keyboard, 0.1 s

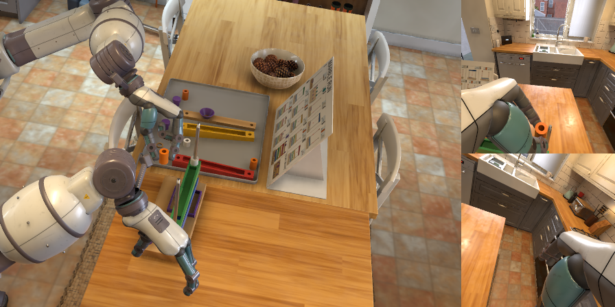R -13 1058 830, 0 100 0, 85 0 -53, 119, tips 21 -14 152, 30 130 154, 6 130 155. L -40 1016 1147, 11 83 -55, -98 0 -21, 7, tips 21 -37 153, 24 -74 155, 9 -55 79. Base. Camera 1345, 8 65 75, 99 -12 0

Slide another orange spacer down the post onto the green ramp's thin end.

L> d3 x7
